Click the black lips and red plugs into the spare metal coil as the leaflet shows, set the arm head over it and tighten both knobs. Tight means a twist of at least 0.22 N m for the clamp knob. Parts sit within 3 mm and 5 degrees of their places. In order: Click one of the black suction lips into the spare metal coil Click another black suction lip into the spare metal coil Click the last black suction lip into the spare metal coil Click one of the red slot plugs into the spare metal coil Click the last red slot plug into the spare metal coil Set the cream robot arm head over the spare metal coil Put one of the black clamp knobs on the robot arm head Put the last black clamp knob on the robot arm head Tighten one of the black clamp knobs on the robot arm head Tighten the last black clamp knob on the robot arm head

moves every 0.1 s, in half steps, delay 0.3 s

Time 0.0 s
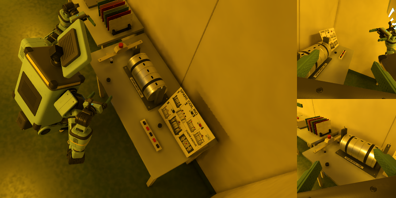C564 R468851425539530587591472469110e431902341 L432850547566508426426496433110e368917592

hold
R500496500 L500496500
R498488499e484484496 L499486498e487482506
R498476499e473468494 L498474499e480466508
R498464499e475458493 L496464499e479456506
R499456498502500499500e481450493 L500456500502500499500e483448505
R500446500e488442493 L500444500e485438507
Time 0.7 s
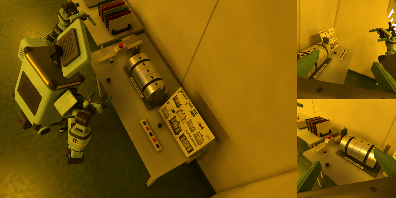C564 R468848425539530587591472469110e428898341 L432846546566508425425496433110e366913593

R500448500e491444492 L500446500e487442504
R499454498e492450494 L498456499e487452500
R499458498499500498500e490454495 L498458499499500498500e487456498
R498458499e492456494 L500456500e487454498
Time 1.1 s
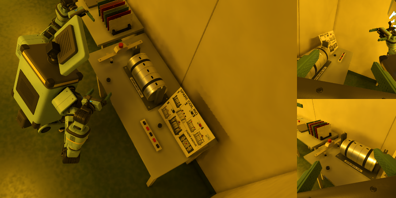C564 R467837425539529587591472469110e425886339 L431835546566509425425497433110e363900594

R498458499e492454494 L500456500e489450497
R500460500502500499500e489456493 L499460498e488454495
R500460500e489456493 L498458499e486452494
R498458499e491452490 L498458499502500499500e485450492
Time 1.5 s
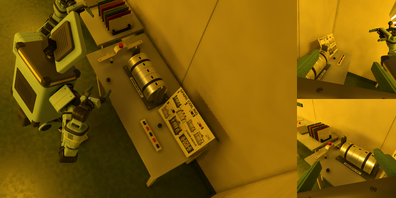C564 R467828424539529587590471469110e423875338 L431825546566508425425497434110e361890594

R498456499e490448488 L499456498e485446492
R499458498e490448488 L500460500e483450491
R500458500e490446486 L500458500e482450489
R500460500e489446485 L500460500e481450487
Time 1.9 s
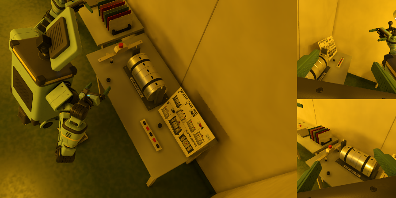C564 R467818424539528588590471469110e421865336 L431816546566508425425498434110e357879592

R500464500e487444483 L500464500e479452486
R502468501e486444481 L503472503e478456482
R503476503498500501500e485446479 L506480505499498502500e475462478
R506490505e487458485 L508496506e481478485
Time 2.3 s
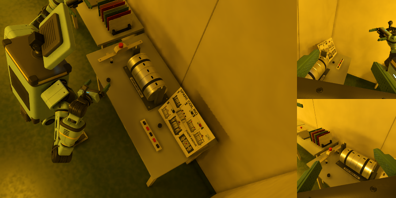C564 R467809424539528588590471469110e419852332 L430807546566508425425498434110e353868590

R508502506499502502500e492476494 L508508506497500503500e491496497
Re499492502
R498496501500500500500
R497494497
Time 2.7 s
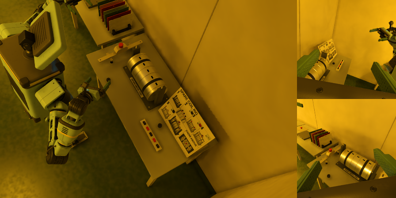C564 R468807425539530587591472469110e417843329 L432805547566508425425495434110e349863586

hold
B500499499
B502495497
R499498498 B505489493
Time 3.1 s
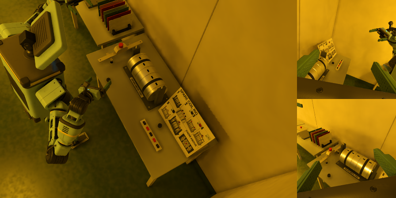C564 R468807425539530587591472469110e417843330 L432805547566508425425495434110e350863587

B507482488
B509476484
B511471481
B512468478
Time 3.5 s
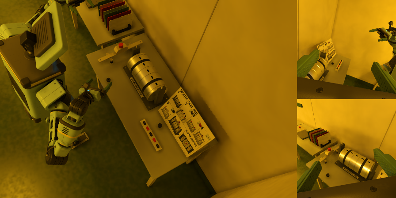C564 R471806421541530586590472467110e418843326 L437805544565508424424495435110e356863585

B513466477
B513466477
B513467477
B512469478
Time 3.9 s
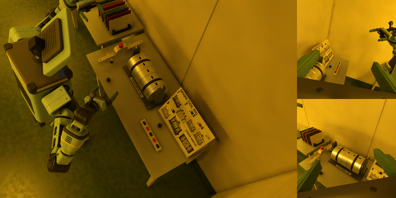C564 R481806407546530583588472461110e422843316 L456805531559508420420495440110e377863578

B511472481
B509476484
B507481487
B505487491
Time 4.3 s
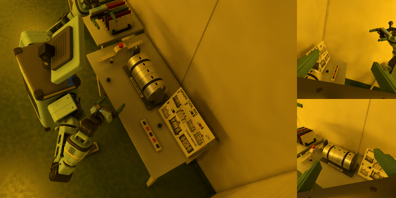C564 R491807391552530580585472456110e426843305 L474805517554508416416495446110e398863569

hold
hold
hold
hold
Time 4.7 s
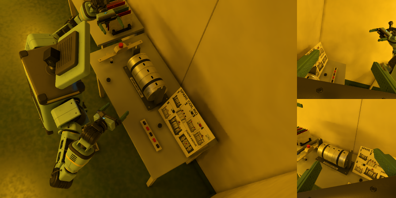C564 R495807384554530579584472453110e427843300 L481805510552508415415495448110e406863565

hold
hold
hold
hold
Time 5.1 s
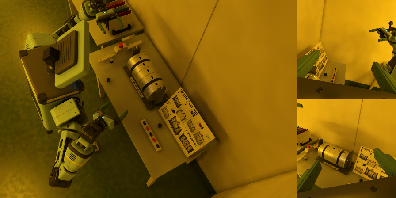C564 R494806385554530579584472453110e427843300 L480805511552508415415495448110e406863565

hold
hold
R507494517506492500460 L510508512501494504460
R514486538512482498460 L521516527502488508460
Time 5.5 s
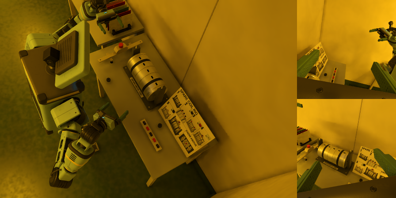C564 R494806385554530579584472453110e427843300 L480805511552508415415495448110e406863565

R521482550516478499460 L528520537505486509460
R529480554521476500460 L529520539505486509470
R536480556525476501471 L531524541505482511500
R545480558530480503500 L534526544506480513500
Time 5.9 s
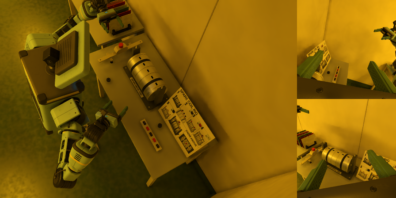C564 R496804392545524586588475460071e435842300 L484808516557512419419493442080e405862566

R557486558533486507500 L533526546506480513500
R569496554532492509500 L530528545505480511500
R578508550531498512500 L528530544505480511500
R583522546527506515500 L525528542506480513500
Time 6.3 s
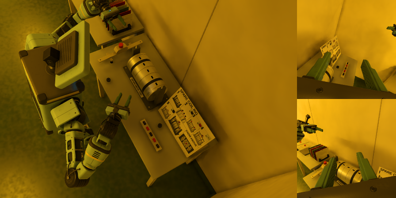C564 R507800405531505595594485470042e450841302 L491813526566520428429488431065e403859568

R585536539522512516500 L523528541504480513500
R584548535518514518500 L519530540506480513500
R582560529512516517500 L515534537506480513500
R572564524507518517500 L512530534505482511500
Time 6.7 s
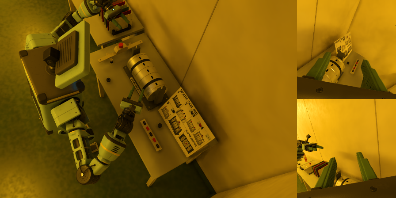C564 R522803414532490594595499468042e461839304 L496818534573528438439486422065e401857569

R551552516504514513500 L508524525504486507500
R527534506500508508500 L502514514502490506500
R518526503500506506500 L500510508501494504500
R516524504499506504500 L500508506501496504500
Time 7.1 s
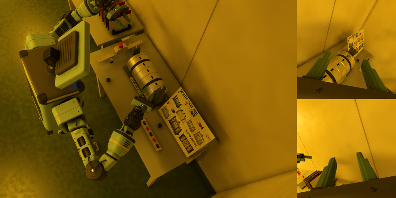C564 R540817421545487588589515457042e472837309 L500826543579537451453484413065e398856571

R516524505497506505500e506476505 L500510508501494504500e498500501
R518524505498506507500e508476506 L501510510503494503500e496500501
R521528506500506506500 L501510510503494503500
R524542509498508509500 L502516512501492504500
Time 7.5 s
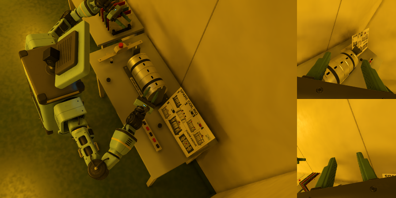C564 R543822422549489587587518453042e473835310 L500828544580540455458483411065e397856571

R526550511497510509500 L502520514502490506500
R529560512495512512500 L501522518502488508500
R531568512493512512500 L498526520505486509500
R532580509490514514500 L494532521505484509500
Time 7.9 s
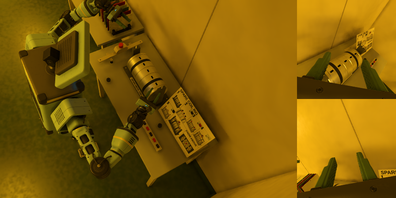C564 R548830424554494584582523448042e477833312 L500831547581544461464484408065e396856571

R530594508488516516500e522562516 L492536521505484511500
R524602509484516517500 L488538522506482513500
R519604509482514518500 L486540521506480513500
R512612507481514518500 L483546520504480513500
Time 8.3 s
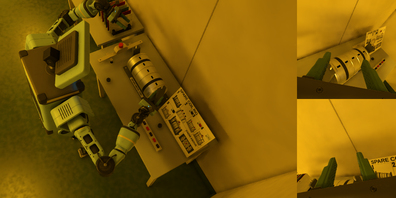C564 R555848426563506577573528438042e482844316 L499838552581551472476484404065e392856572

R507610502480514517500 L479544519503482511500
R500610500478512517500 L474546516505482511500
R495608497476510518500 L471546513506480513500
R488606495476510518500 L470546511506480513500
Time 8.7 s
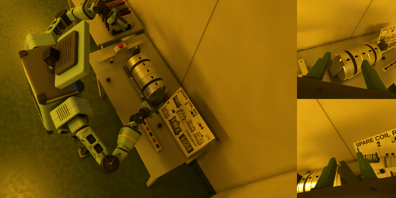C564 R558868427568522569564527428042e485851319 L496846556580558484490486401065e389856573

R483610491476508518500 L468548512506480513500
R476608491474506518500 L466548510504480513500
R471604488472506519500 L463548509504482513500
R466602485472504517500 L463548509506482513500
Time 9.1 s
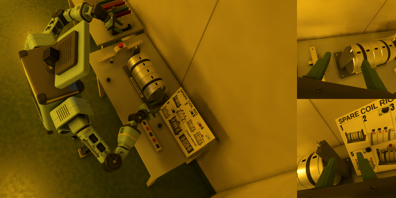C564 R556895426569545557554521418042e488861324 L489858559575567500508491401065e381857574

R461600483472502517500 L465546509505482511500
R459592483472502517500 L469540507505482509500
R459580483476500516500 L471538507503484510500
R462568484479500515500 L476532505503488510500
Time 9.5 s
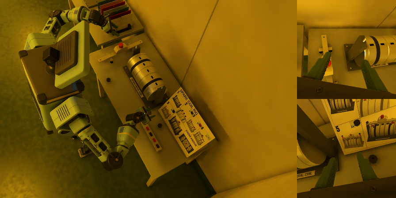C564 R550915424564562545550511414042e489866327 L482867561568572512521495402065e377858574

R471548486482500510500 L483524505502492508500
R486524494491500505500 L492512500501496504500
L498502501
hold
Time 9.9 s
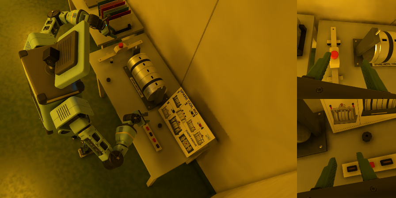C564 R541933420556577532549500413042e489871331 L476875562561576521533500405065e373859574

hold
R501522498
R501546498
R502558499
R504554499
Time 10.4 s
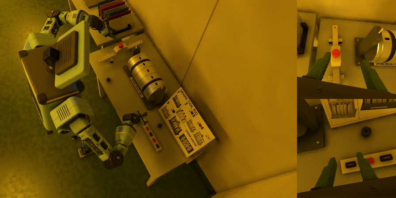C564 R541934420555577531549500413042e489872331 L475875562561577521533500406065e373859574

R501546498
R500532500
R500518500
hold
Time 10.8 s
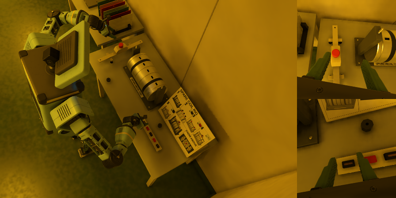C564 R541946419555577531549500413042e487878333 L475875562561577521533500406065e373859574

hold
R500498500500500500460
R500500500500500500460
R500500500500500500466
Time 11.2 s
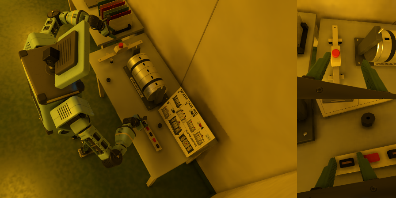C564 R541949419555577531549500413042e487879334 L475875562561577521533500406065e373859574

hold
R500496500
R500478500
R499456502
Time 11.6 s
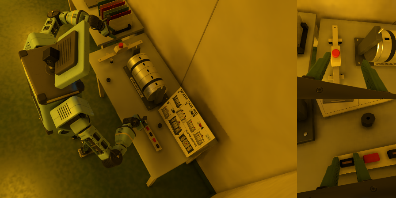C564 R541949419555577531549500413029e487879334 L475875562561577521533500406065e373859574

R495446516
R491442532
R487438554
R482436570
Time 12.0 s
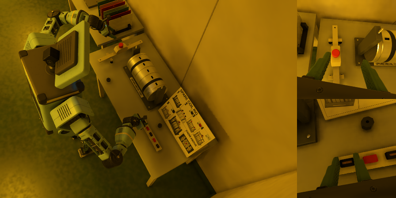C564 R541943420555577531549500413029e488876333 L475875562561577521533500406065e373859574

R480434579
R480434577
R480434577
R480436577
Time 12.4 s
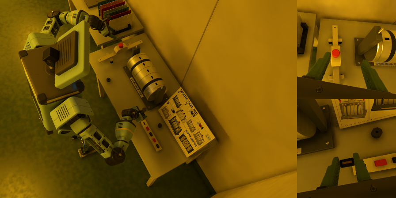C564 R538931430555577531549500413029e492877338 L475875562561577521533500406065e373859574

R480436579
R481438581
R484442584
R485448588
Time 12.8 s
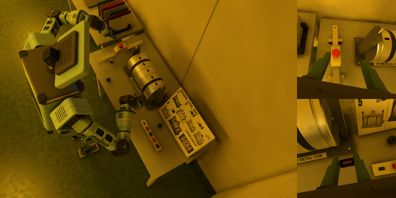C564 R533916447555577531549500413029e498881353 L475875562561577521533500406065e373859574

R489456593
R491462595e509496606
R496470597
R499478601
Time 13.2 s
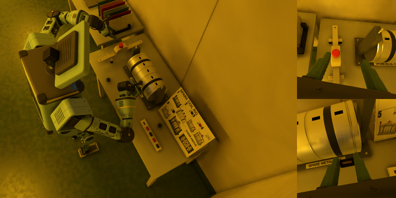C564 R529902468555578531549500413029e505881380 L475875562560577521533500406065e373859574

R502484604501500498500
R504492603
R507500600
R508504596
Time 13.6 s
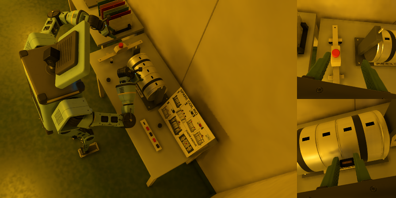C564 R528897487555578530549500413029e505879397 L475875562561577521533500406065e374859574

R507504577
R506502555
R504502526
R502502508
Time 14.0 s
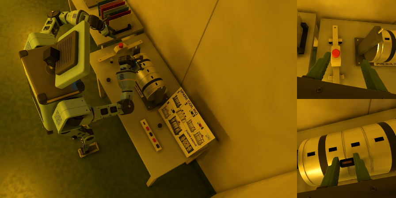C564 R529896509555578530548500413029e501874418 L475875562560577521533500406065e373859574

hold
hold
R513504509
R526508517
